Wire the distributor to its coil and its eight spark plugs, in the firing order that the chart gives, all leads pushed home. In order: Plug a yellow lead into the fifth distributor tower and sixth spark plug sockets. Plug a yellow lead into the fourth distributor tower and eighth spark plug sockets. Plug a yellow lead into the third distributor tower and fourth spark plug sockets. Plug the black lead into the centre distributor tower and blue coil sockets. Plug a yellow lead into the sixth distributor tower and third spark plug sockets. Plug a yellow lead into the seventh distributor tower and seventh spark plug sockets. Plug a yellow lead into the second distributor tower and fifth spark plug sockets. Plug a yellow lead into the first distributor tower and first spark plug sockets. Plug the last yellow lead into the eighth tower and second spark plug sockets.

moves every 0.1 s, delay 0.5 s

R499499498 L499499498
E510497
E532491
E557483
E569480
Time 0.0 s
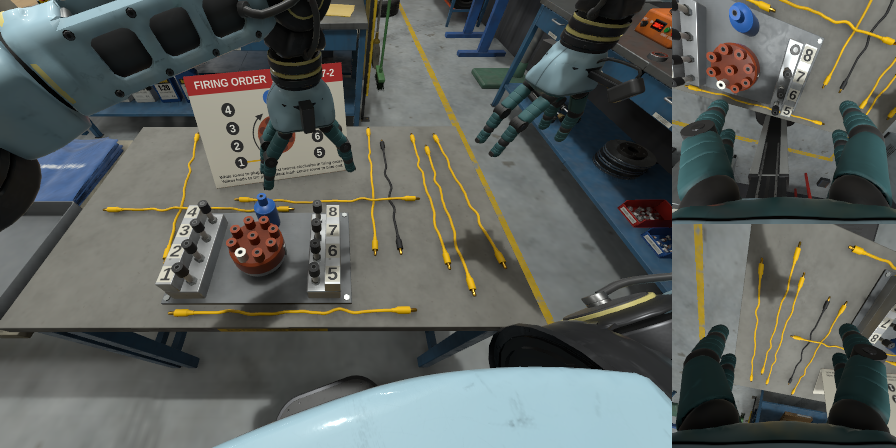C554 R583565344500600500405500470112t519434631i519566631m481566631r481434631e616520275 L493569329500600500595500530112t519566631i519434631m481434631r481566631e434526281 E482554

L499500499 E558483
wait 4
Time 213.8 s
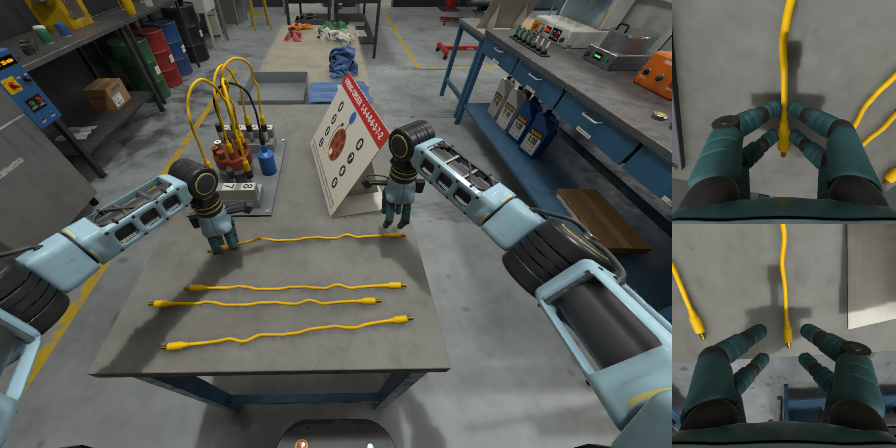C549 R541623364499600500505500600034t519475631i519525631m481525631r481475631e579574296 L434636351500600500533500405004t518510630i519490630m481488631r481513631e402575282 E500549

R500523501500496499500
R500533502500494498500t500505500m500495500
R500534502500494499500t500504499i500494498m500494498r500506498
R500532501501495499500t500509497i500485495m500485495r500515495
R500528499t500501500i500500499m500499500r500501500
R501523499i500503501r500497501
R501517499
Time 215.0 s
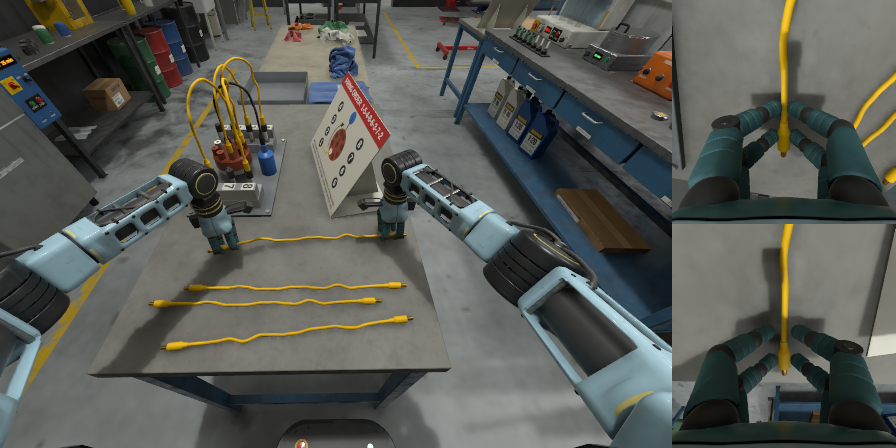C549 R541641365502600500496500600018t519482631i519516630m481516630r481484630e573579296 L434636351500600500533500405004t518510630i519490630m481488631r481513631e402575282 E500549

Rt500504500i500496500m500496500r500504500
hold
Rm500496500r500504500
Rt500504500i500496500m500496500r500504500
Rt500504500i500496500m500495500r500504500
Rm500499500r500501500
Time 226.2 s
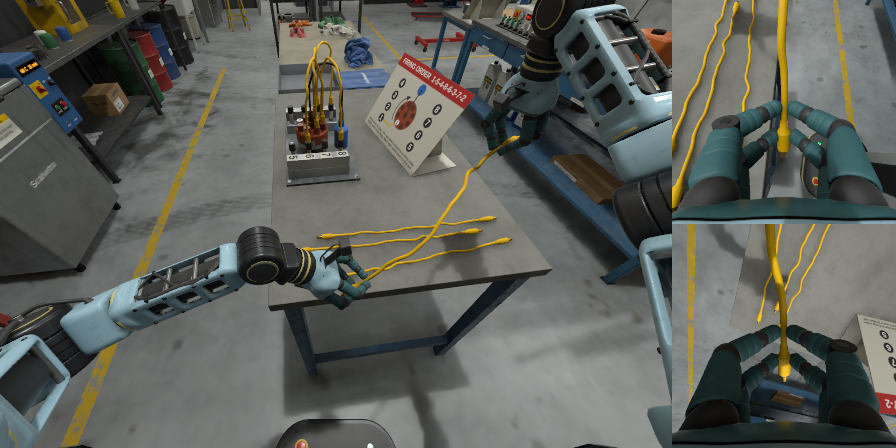C549 R590572367507600505446500584003t519490629i519510629m481512630r481488630e594547294 L514618313571569514519500402003t518510630i519491629m481487631r481513631e405591274 E500549

B512548468
B514552465
B515556461
B516559459
B517563457
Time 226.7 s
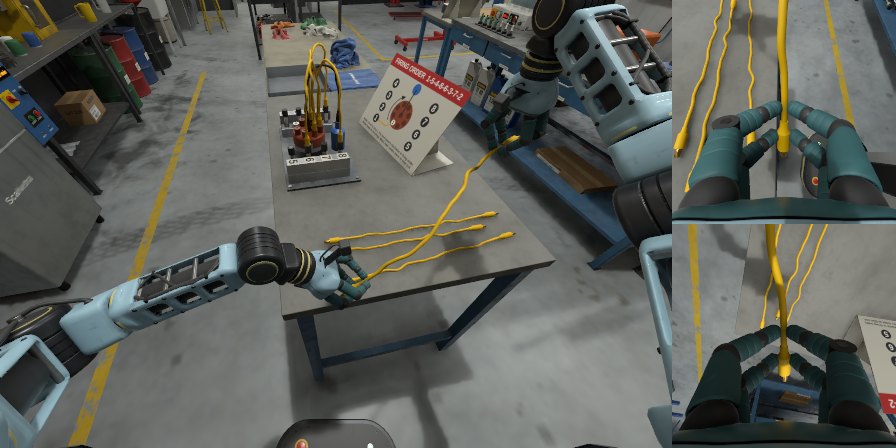C549 R590572367508600505446500584003t519490629i519510629m481512630r481488630e595547295 L515618313572568514519500402003t518510630i519491629m481487631r481513631e405591275 E500549

B518566455
B518568453
B519569452
B520571452
B520572451
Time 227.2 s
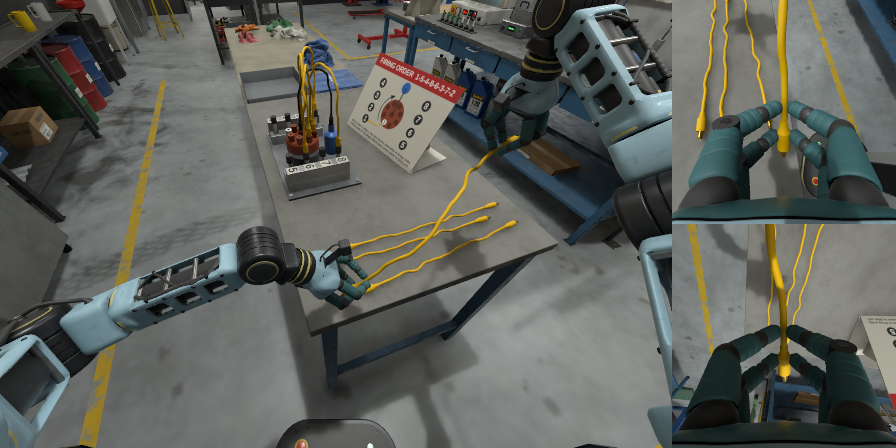C549 R590572367508600505446500584003t519490629i519510629m481512630r481488630e597547295 L515618313572568514519500402003t518510630i519491629m481487631r481513631e408591272 E500549

B520572450
B520572450
B520572451
B519571452
B519569453
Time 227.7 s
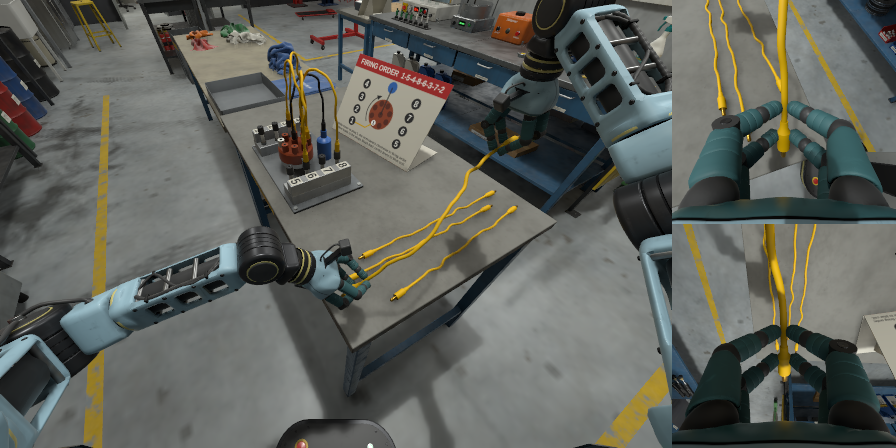C549 R590572367508600505446500584003t519490629i519510629m481512630r481488630e597547295 L515618313572568514519500402003t518510630i519491629m481487631r481513631e409591272 E500549

B518567454
B518565456
B517562458
B515558460
B514554462
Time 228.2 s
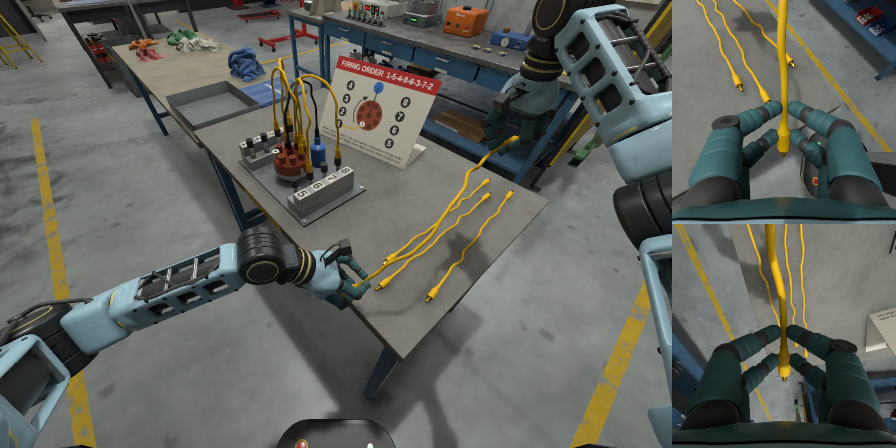C549 R590572367508600505446500584003t519490629i519510629m481512630r481488630e595547294 L515618313572568514519500402003t518510630i519491629m481487631r481513631e406591275 E500549

B513550465
B512546469
Lt500483491 B510542472
B509536475
B508531479
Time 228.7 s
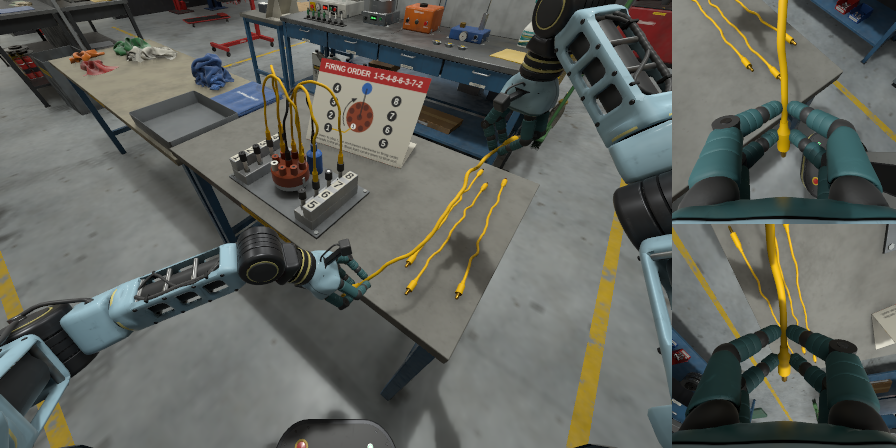C549 R590572367508600504446501584003t519490629i519510629m481512630r481488630e598546295 L515618313572568514519500402003t518510630i519491629m481487631r481513631e409591272 E500549

Li500525485 B507525483
Lt500482491 B505519487
B503513491
B501508495
hold
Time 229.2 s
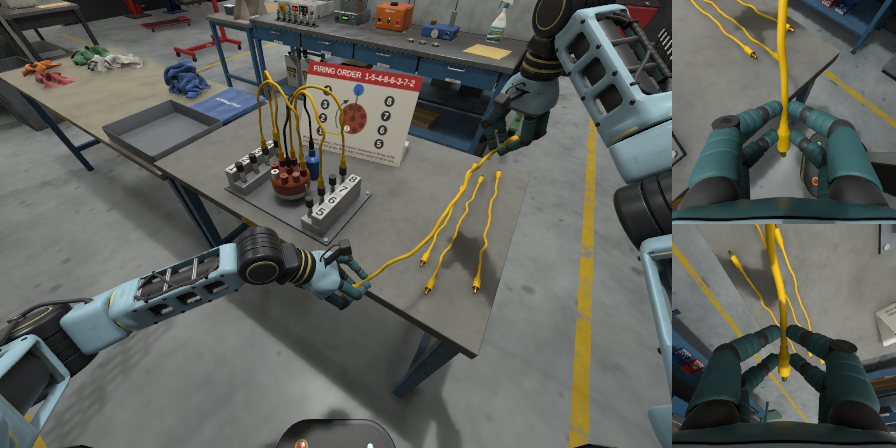C549 R590571367508600505446501584003t519490629i519510629m481512630r481488630e597547294 L515618313572568514519500402003t518511630i519491629m481487631r481513631e408591273 E500549

hold
hold
Lt500483491
hold
hold
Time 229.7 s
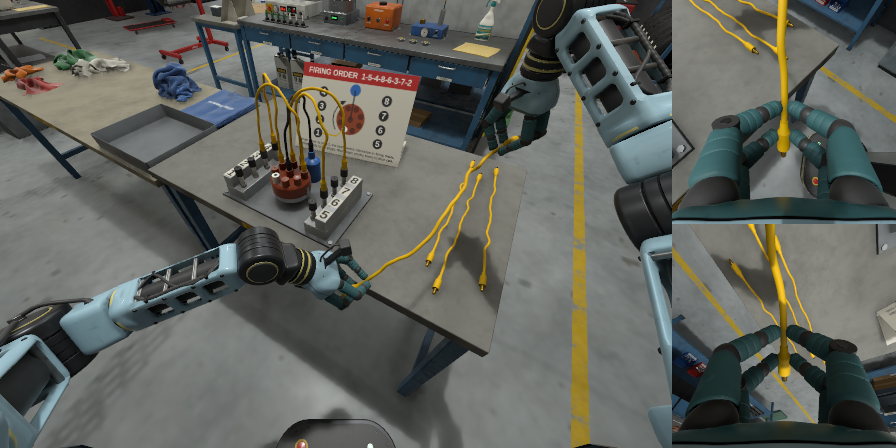C549 R590571367508600504446501584003t519490629i519510629m481512630r481488630e596547294 L515618313572568514519500402003t518510630i519491629m481487631r481513631e406591274 E500549

hold
hold
Lt500482491
hold
hold
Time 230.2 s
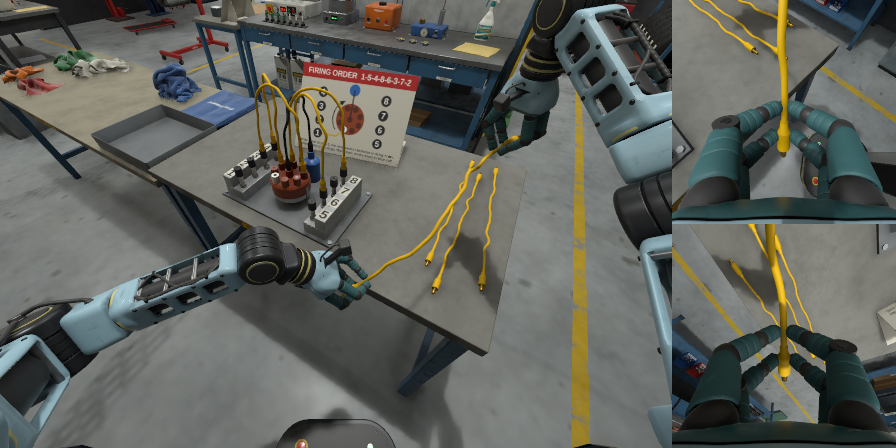C549 R590572367508600504446500584003t519490629i519510629m481512630r481488630e595547294 L515618313572568514519500402003t518511630i519491629m481487631r481513631e406591274 E500549

hold
hold
hold
hold
Lt500483491
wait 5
Li500526485
Lt500482491
hold
hold
hold
Lt500483491
Li500525485
hold
hold
hold
Li500526485
hold
hold
hold
R489502502498503503500 L494497509501499498500
R478507505497507506500 L489494519501497496500
R468515506495511510500 L484492528501496494500
R463522505494514512500 L481491531501495492500
R463527503494515514500 L480489533502495492500
R464530500494516514500 L480488533503494492500
R465529499495516515500 L480487533503494492500
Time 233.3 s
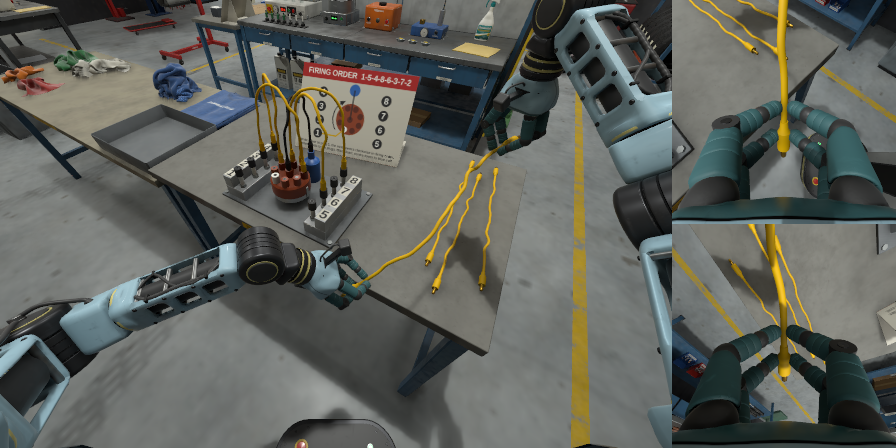C549 R590572367507600504447500585003t519490629i519510629m481512630r481488630e594546295 L514618314572568514519500402003t518510630i519491629m481487631r481513631e405591274 E500549

R467526499496516516500 L480487532503495492500
R469520501497515517500 L480487531503495492500
R471514502497514517500 L481487530503495493500
R472508503497513518500 L482488528502495493500
R473504504498513518500 L482488527503495493500
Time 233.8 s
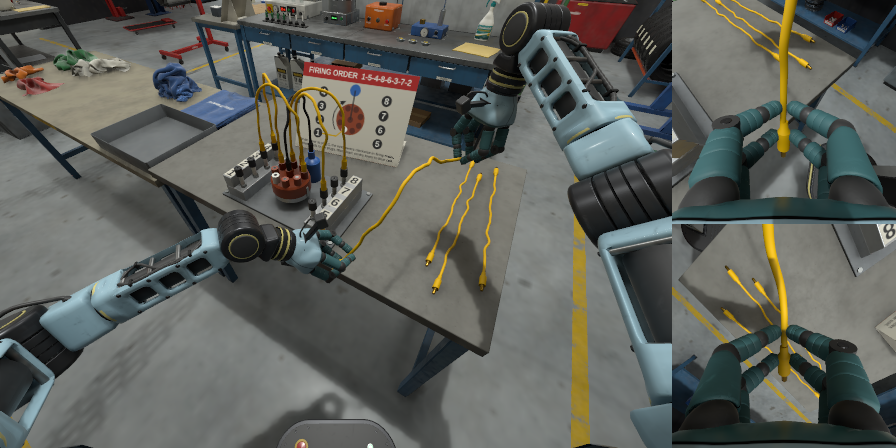C549 R574581370489599495465500594003t519490629i519510629m481512630r481488630e585549298 L507614328578559521526500403003t518510630i519491629m481487631r481513631e402589272 E500549

R474502505499513519500 L483489526503495493500
R475500506500512519500 L483489525503495493500
R476499507501512520500 L484489525503495493500
R475499508501512520500 L484489525503495494500
R475500508502512520500 L484490526503495494500
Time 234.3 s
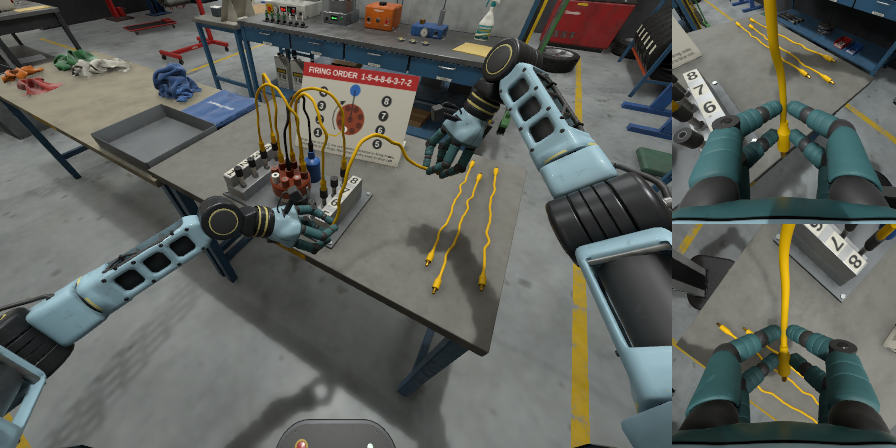C549 R561590371466594495485500599003t519490629i519510629m481512630r481488630e584557299 L499609341582550528532500405003t518510630i519491629m481487631r481513631e400588271 E500549

R474500509502512519500 L483490526503495494500
R474501510503512519500e502522493 L484491526503495493500
R473502510504512519500 L483491526503495493500
R473504510505512519500 L483490527504495493500
R472504510505512519500 L483490527504494493500
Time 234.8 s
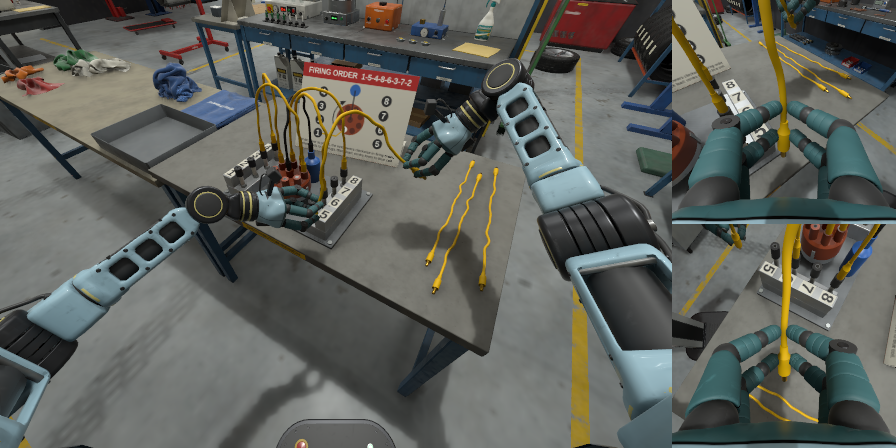C549 R548590375438578504506500600003t519490629i519510629m481512630r481488630e584564298 L491603354585539536540500408003t518510629i519491629m481488631r481513631e401589271 E500549

R472503510506512519500 L483490527504494493500
R472502509507513518500 L482490526504494493500e510500509
R472501508508513518500 L482489526504494493500e511499510
R472501507508514517500 L482489525504494494500e512500511
R471501507509514517500 L483491526504494494500e515501512
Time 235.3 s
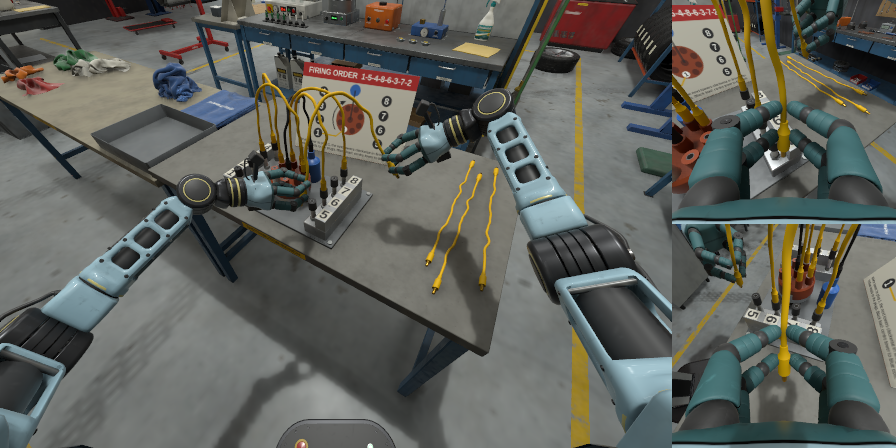C549 R536591380420557519524501597003t519490629i519510629m481512630r481488630e585574294 L484599367585528544546499411003t518510629i519491629m481488631r481513631e404591273 E500549

R469503508509514516500 L485494527504494494500
R465510511510514515500 L492501530505494494500
R462517514509513514500 L499510532504494494500
R466522515507511510500 L509517528503496496500
R473523514505507506500 L514520521502497498500
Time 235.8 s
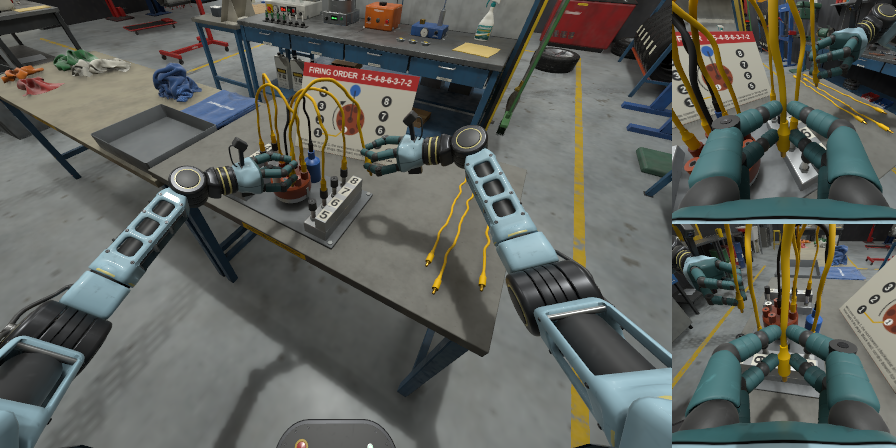C549 R523591386414532540542501591003t519490629i519510629m481512630r481488630e581588289 L476594379584516552553499415003t518510629i519491629m481487631r481513631e409592276 E500549

R484516508 L513514511
R492507502 L508507503
R497501499501501500500
hold
hold
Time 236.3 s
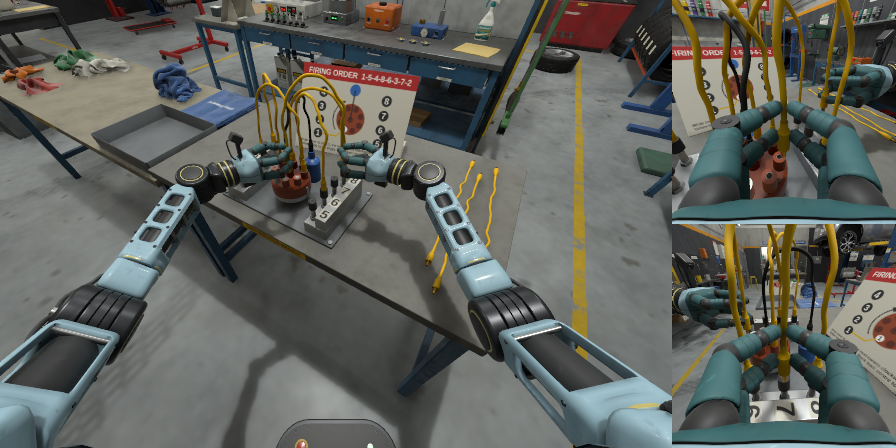C549 R509596392419507559559501581003t519490629i519510629m481512630r481488630e568597284 L473596393581505559559498419003t518510629i519491629m481488631r481513631e421592284 E500549

hold
hold
hold
L501498498
L502498498
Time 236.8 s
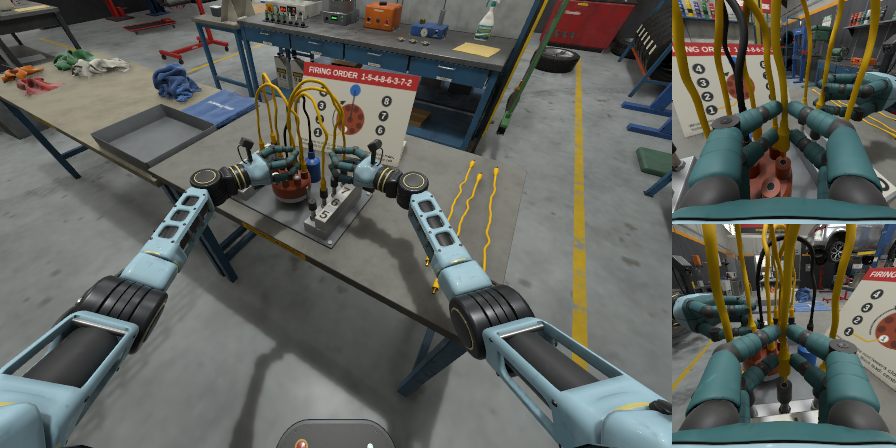C549 R504600395421503561561501579003t519490629i519510629m481512630r481488630e562597285 L476600396580504560560499420003t518510629i519491629m481488631r481513631e426591286 E500549

hold
R501499498
hold
hold
hold
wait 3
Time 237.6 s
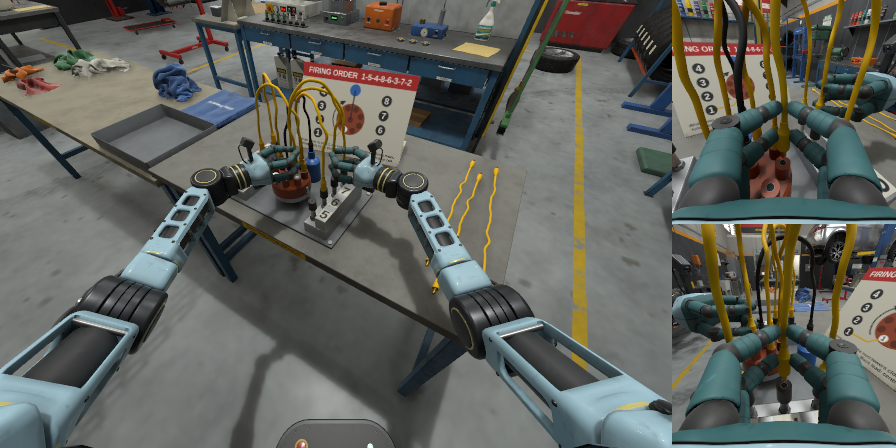C549 R505600395421503562562501579003t519490629i519510629m481512630r481488630e562596285 L476600396580505560560499420003t518510629i519491629m481487631r481513631e426591286 E500549

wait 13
R500501498 L498502497501500498500
R500504497 L497506496502500497500
R500506497 L497508496502500497500
R501506498 L499507497
R501506498 L501507498
R501506498 L501507499
R500505498
L500502498
hold
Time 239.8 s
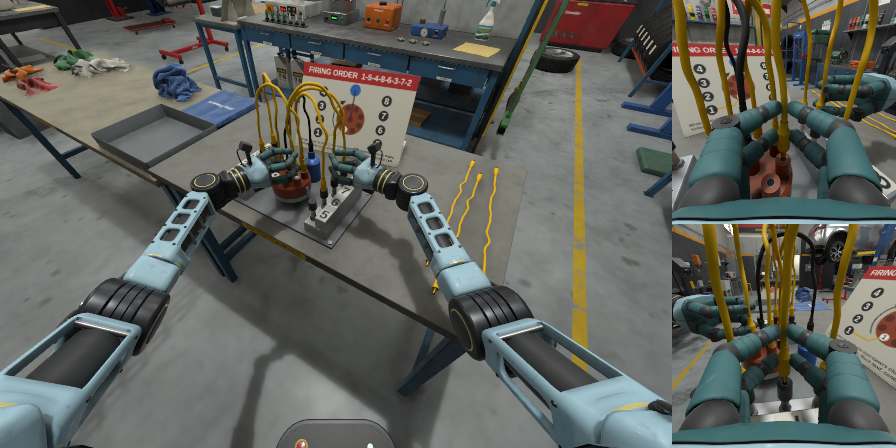C549 R504601394421503562562501579003t519490629i519510629m481512630r481488630e562597285 L475601396580502560560499420003t518510629i519491630m481487631r481513631e427593286 E500549

R500501499500500500500
hold
hold
hold
hold
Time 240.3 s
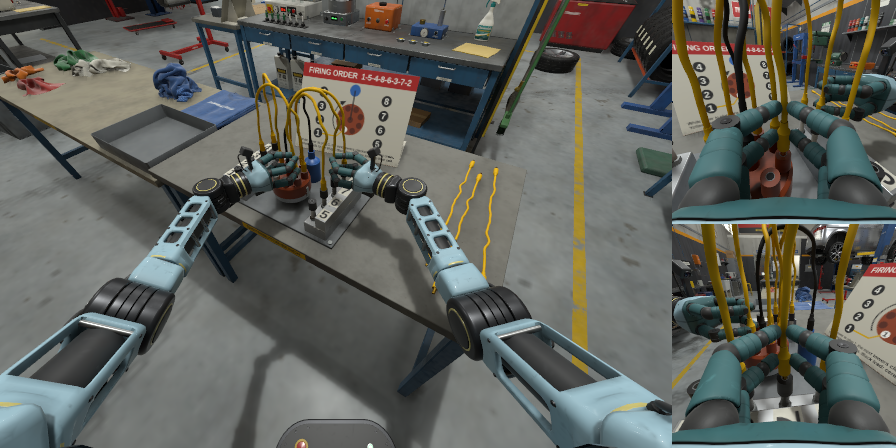C549 R505604395421503562562500579003t519490629i519510629m481512630r481488630e561597285 L475604396580501560560499420003t518510629i519491630m481487631r481513631e428593286 E500549

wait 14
R501505498 L501504499
R501508498 L501508498500500500500
R501511498 L501511498
R500511499 L501511499
R500512499 L500511499
R500513500 L500512499i500526485
Rr500534478 L500512500t500483492
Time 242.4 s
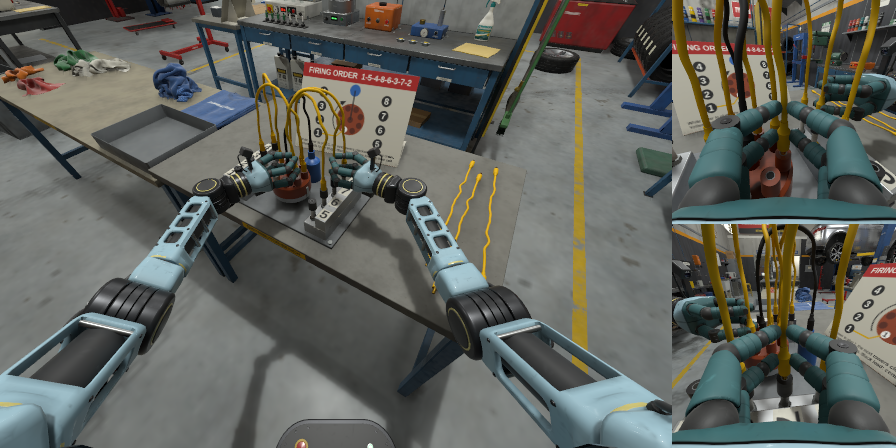C549 R505604395421502562562500579003t519490629i519510629m481512630r481488630e561597285 L475604396580500560560499420003t518510629i519491630m481487631r481513631e428593287 E500549

Li500525485r500471484
R500505500i500470481 L500507500m500530483r500472484
R500502499r500533479 L500501500t500484492i500525486
R500499499t500520489m500466478 L500499500
R500497499 L500497499i500524487m500529484r500473485
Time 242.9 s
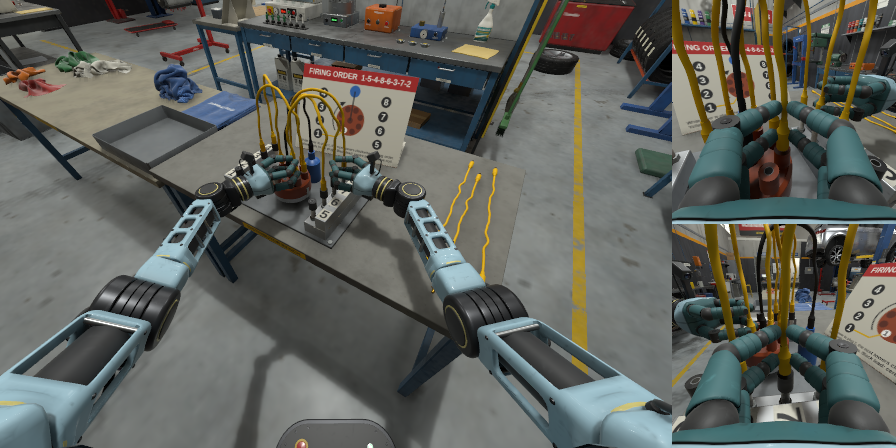C549 R505606396421501562562500579003t519490629i519510629m481513630r481488630e559596287 L475606397580499560560499420003t518510629i519491630m481487631r481512631e430592289 E500549

L500496499t500485493
Lm500528485
Li500523487
Lr500473485
Lm500527485
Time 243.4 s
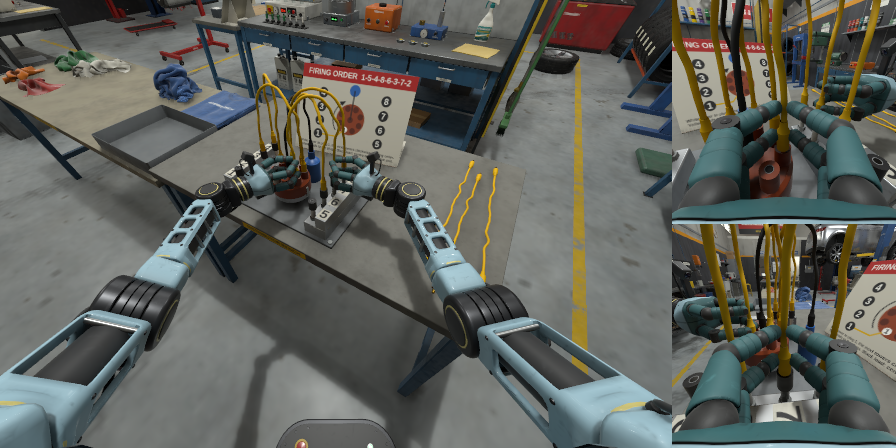C549 R504606395421502562562500579003t519490629i519510629m481513630r481488630e560596286 L475607396580500560560499420003t518510629i519490630m481487631r481512631e430592288 E500549

Ri500471481m500466479 Lt500486493i500522488m500527486r500474486
Rt500514493i500478488m500474486r500525486 Lt500491496i500516492m500520490r500481491
Rt500502499i500495498m500491496r500508496 Lt500501500i500502498m500506497r500495497
Rt500493501i500507501m500504500r500495500 Lt500508501i500492501m500496500r500505500
Rt500491502i500509502m500506501r500494501 Lt500509502i500491501m500494500r500506500
Rt500490502i500510502m500507501r500494501 L501498497t500508502i500490502m500494500r500505500
Rt500496502i500506502 Lt500503501i500495501
Rt500499500m500502500r500499500 Lm500499500r500501500
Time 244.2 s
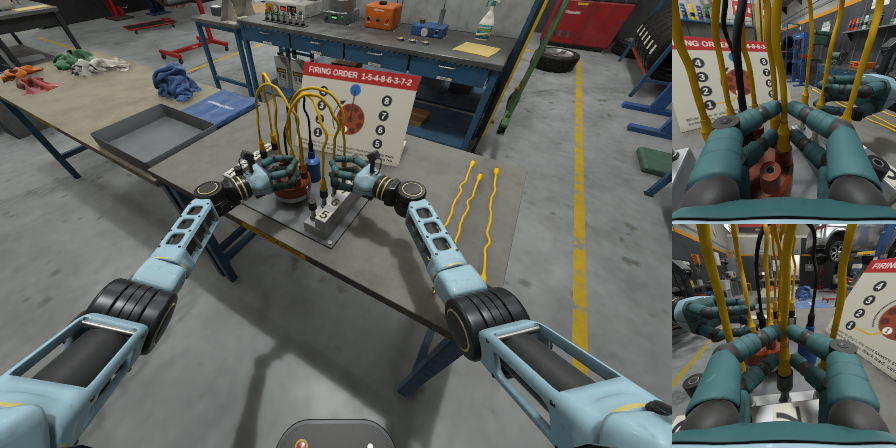C549 R505606394421503562562501579004t519490629i519510629m481513630r481488630e561597284 L475606395580501560560498420004t518510630i519490630m481487631r481513631e429593286 E500549

R502499499t500501500i500501500 L500500498
R504499496i500499500m500499500 L497499496
R508497493 L493498492
R516495486 L485496486
R524492480 L478492480
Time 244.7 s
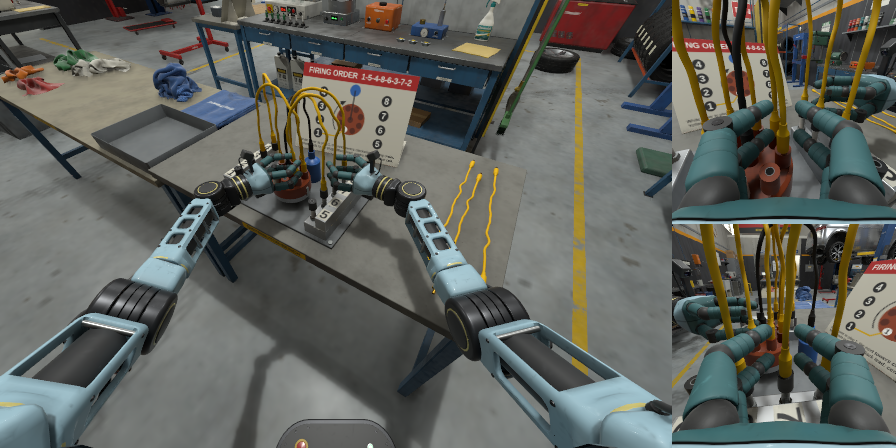C549 R504606394421503562562500579022t519480632i519519631m481519631r481481631e561597285 L475606395580500560560499420022t518519631i519481631m481481631r481519631e429593286 E500549

R535485474499499499500 L469486473499500501500e464507476
R543479469498497497500 L465479467498501503500
R550479468496494494500e551503483 L470478463496503506500
R554483469494492492500 L480481463494505509500
R555491476492489489500 L496489466492506511500
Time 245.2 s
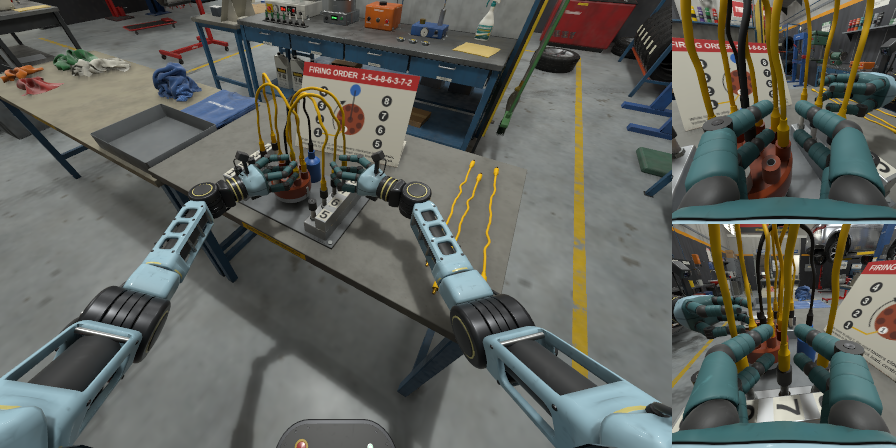C549 R508605392421503562562500579021t519481631i519518631m481519631r481481631e563599282 L472605393580501560560499420022t518519631i519481631m481481631r481519631e427595284 E500549

R553498482491488486500t500495500i500506500m500506500r500494500 L508497470491507514500t500506500i500494500m500494500r500506500
R549504487491487484500t500494500i500507500 L518503473490507515500
R546507489491487483500 L523506475490507516500m500494500
R544507489491487483500m500503500r500497500 L526506476490507516500
R544506488492487482500 L527506475490507517500
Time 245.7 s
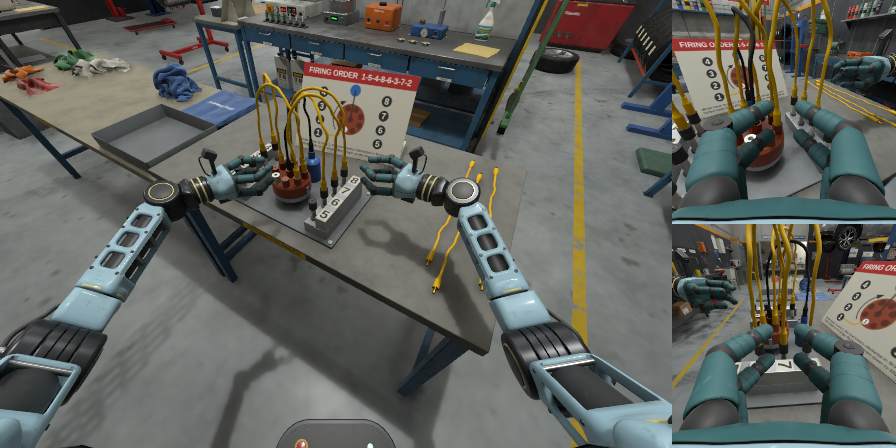C549 R526598381419511558558500581021t519481631i519518631m481519631r481481631e582604274 L460598381580509559559499419022t518519631i519481631m481481631r481519631e408595272 E500549

R544506486493488482500 L526506474490506517500
R544506485493488481500 L526506473491505517500
R544505484493489481500 L526505473491505517500
R543505484494489480500 L526505473492505517500
R543505485495489480500 L526506473492505517500
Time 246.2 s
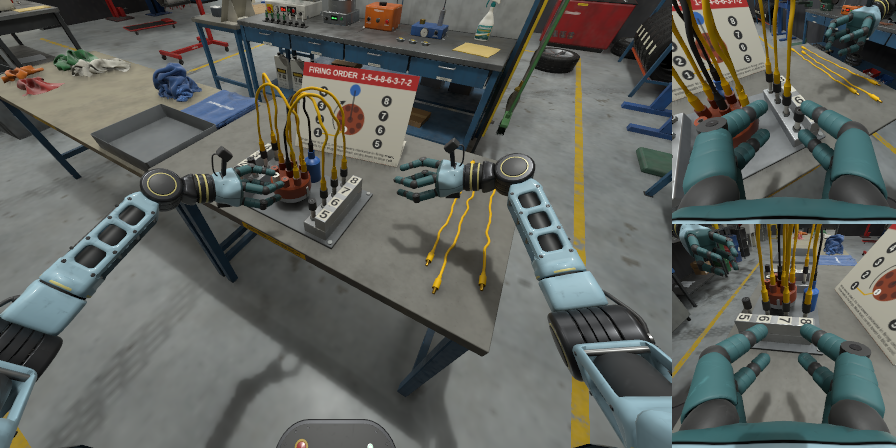C549 R548601373416539537540500591033t519475631i519525631m481524631r481475631e595594276 L468600367580538547550499414033t518525631i519475631m481475631r481525631e398587269 E500549

R542506485496488480500 L527507473492505517500
R541507485496488480500 L528507473492504518500
R540508486497488480500 L529508473492504518500
R540509487497488480500 L530509472492503518500
R540509487498488480500 L531509472492503517500e528493526
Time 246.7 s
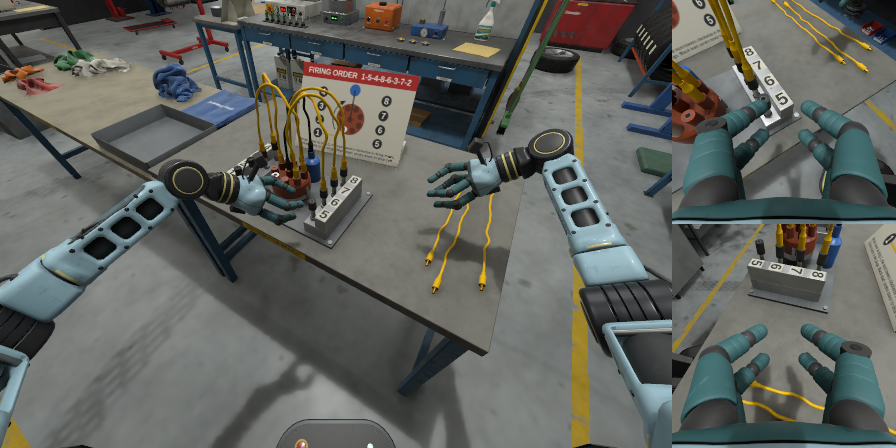C549 R567604367426565519524500597034t519475631i519525631m481525631r481475631e602583280 L479604356570563534544500410034t518525631i519475631m481475631r481525631e397581274 E500549

R540509488499488480500 L532509472493503518500
R541507488500488480500 L532508472493503518500
R541506489501487480500 L532507471493503518500
R541505490501487480500 L531506470493503518500
R536504491502489483500 L527505473494503516500
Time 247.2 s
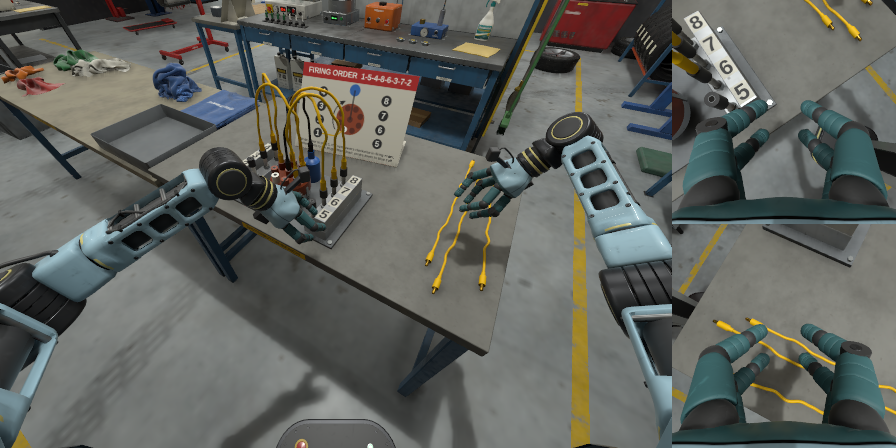C549 R586609361446584504507500600034t519475631i519525631m481525631r481475631e604575283 L491608344552583522539500408034t518525631i519475631m481475631r481525631e404578282 E500549

R529503493502491486500 L521503478495502513500
R518501495501494491500 L513501486497501508500
hold
R501499498 L500500497
L498500499
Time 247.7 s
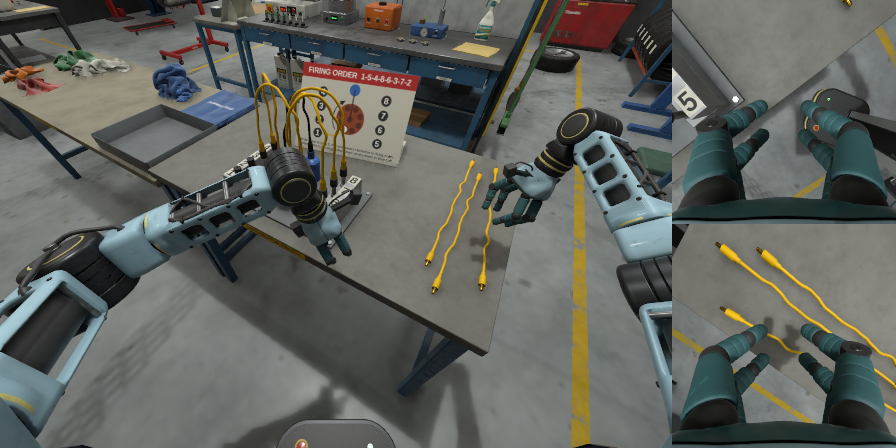C549 R602612357470595497490500599034t519475631i519525631m481525631r481475631e607570283 L504612332530595511535500406034t518525631i519475631m481475631r481525631e419576293 E500549

hold
hold
hold
R498499498 L499500499
L498500500
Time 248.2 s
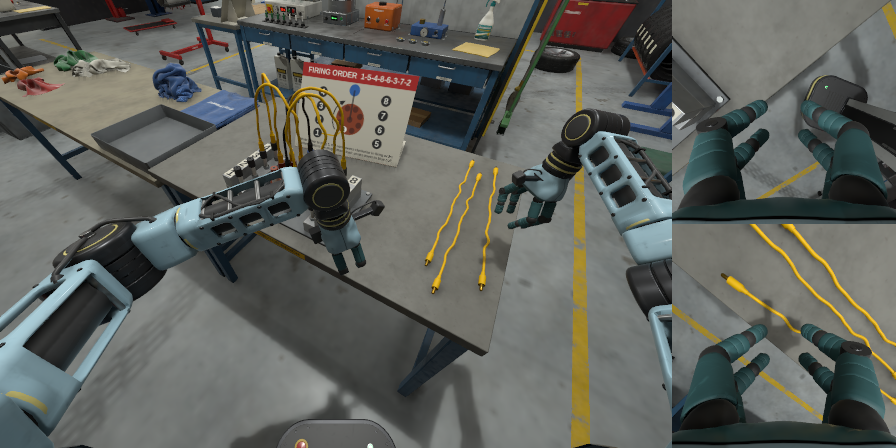C549 R611613355483598496481500598034t519475631i519525631m481525631r481475631e608569281 L509613326518598507533500406034t518525631i519475631m481475631r481525631e429574297 E500549

hold
L498500499
hold
hold
hold
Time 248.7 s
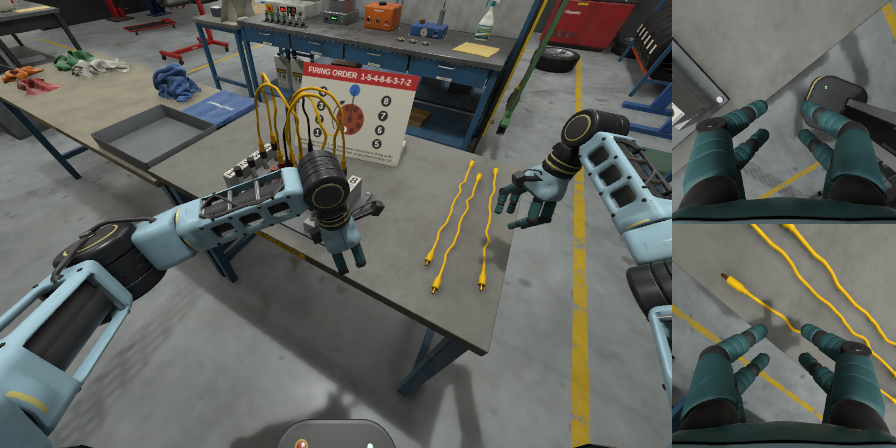C549 R611614355483598496481500598034t519475631i519525631m481525631r481475631e608569281 L509613326518598507533500406034t518525631i519475631m481475631r481525631e428574297 E500549

B500498501
B499493504
R499499499 B497485509
B495476514
B494468518
B494461522
B493454526
